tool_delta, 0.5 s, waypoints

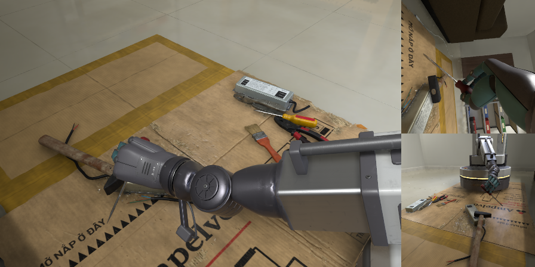R -136 471 418, -28 61 74, -92 -38 -3, 15, tips 13 27 122, 25 57 122, 2 57 123, -13 55 119, -27 57 107. Camera 655, 0 68 73, 100 0 0

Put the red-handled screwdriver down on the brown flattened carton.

R502513497484478469486t506544476i495481492m503480489r501492497l500500500
